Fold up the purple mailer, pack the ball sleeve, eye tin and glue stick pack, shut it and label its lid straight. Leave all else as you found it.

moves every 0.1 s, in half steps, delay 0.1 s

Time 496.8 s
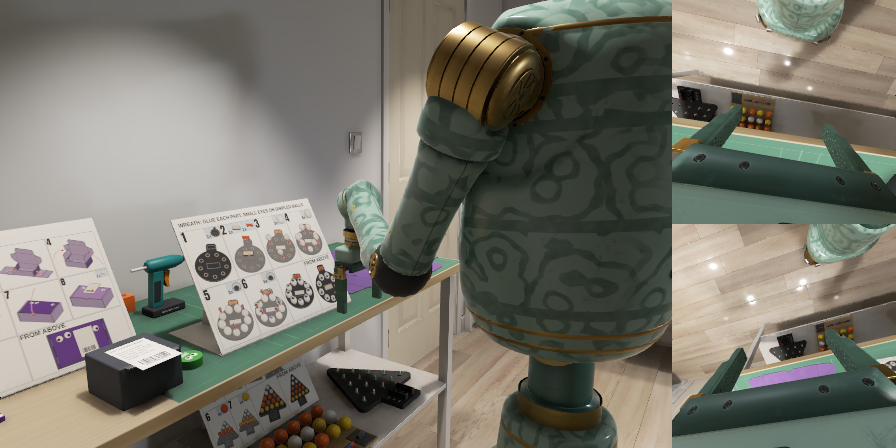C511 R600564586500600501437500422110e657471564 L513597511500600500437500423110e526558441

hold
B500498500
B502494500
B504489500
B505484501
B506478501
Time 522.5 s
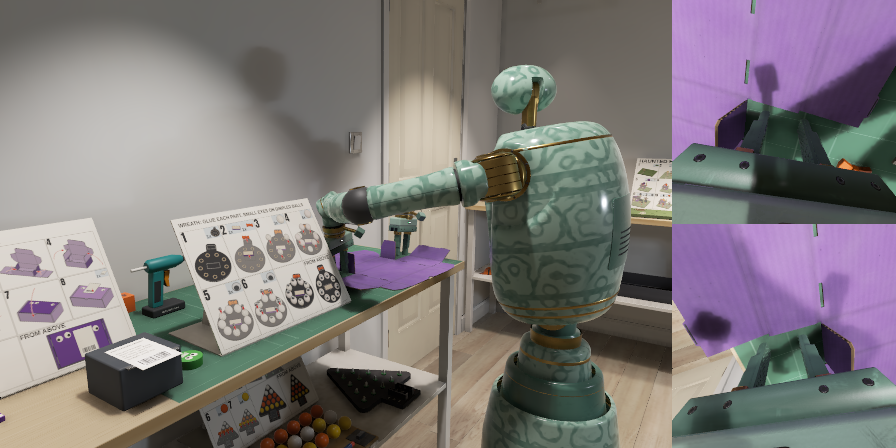C511 R555616694491599488436485425041e629541706 L502616631510599512436516425040e515551555

R530504505500496500500 L542502503500496500500
R536504519498494500500 L550502515500494498500
R533504525 L548502519
R527504523500498498500 L538502517500496498500
R518504514500498498500 L522502511
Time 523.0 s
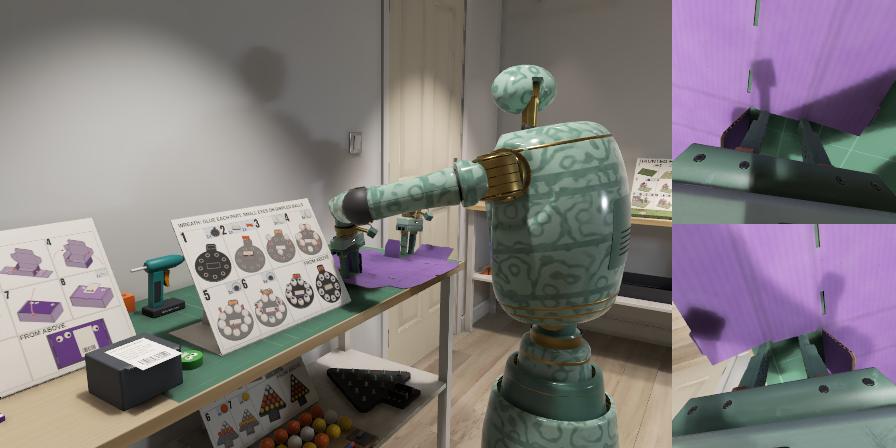C511 R561616697490599487439484422040e636541709 L511616633509599512438515423041e515551555

hold
L506502502
hold
R504500504 L502498502
R500472506 L494476496
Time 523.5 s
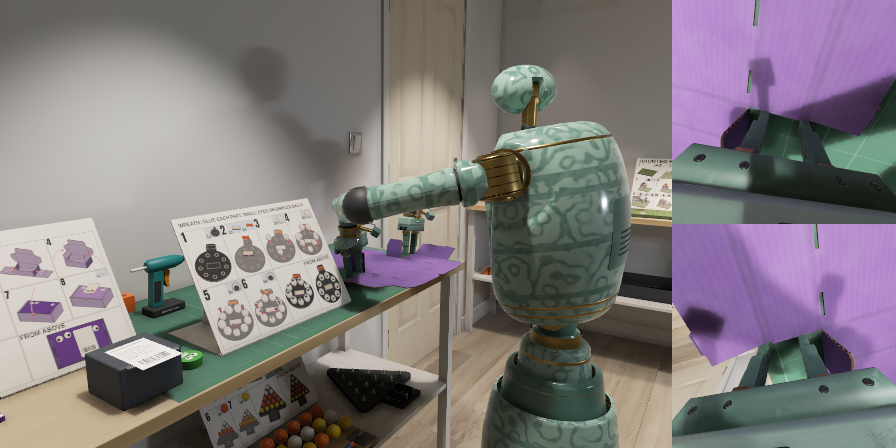C511 R562616698490599487440484422040e637541709 L513616633509599512439515422041e515551556

R496442502500496500493 L486450484500498500505
R500426480502474504500 L491448446
R507430458504452508488 L504462412496500502504
R507442444506438510500 L514480398494500504500
R501458438506432512493 L520496402494500504500
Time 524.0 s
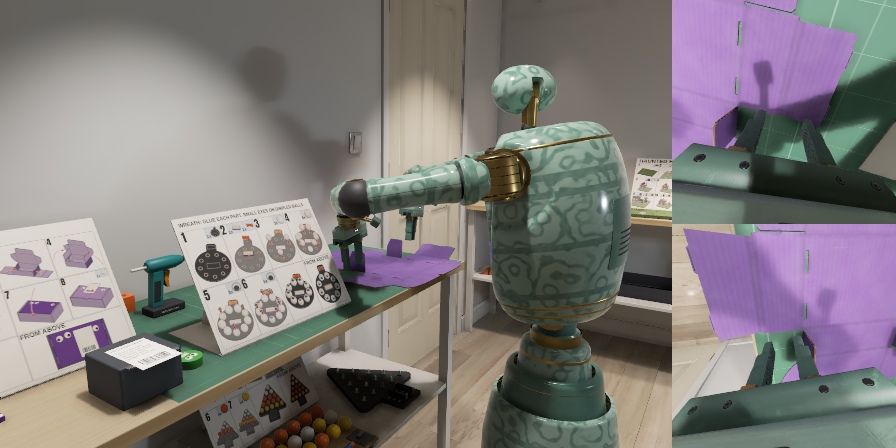C511 R563601693489599487461484409027e639535710 L512606620508599511439513422050e513545545

R490476434506432512500 L522520429
R476490427506432512494e466502487 L519540458
R468498425504432510500 L510542480
R468504427504432512494 L504532492
R474514435506432512500 L502516498
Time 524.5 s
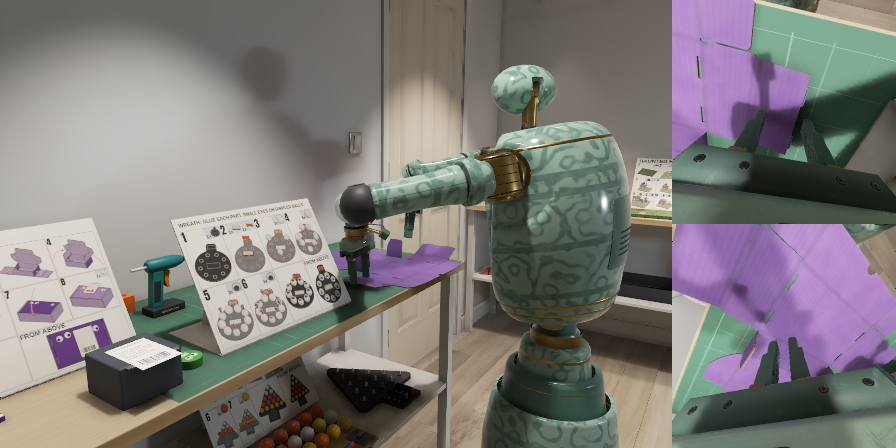C511 R558596674487598485525489404006e633534708 L516613607507599509439511421050e514547531

R479526449506430512494
R487546470506432514500
R496566486504436512500
R500570496502458508500
R502564498502484504500
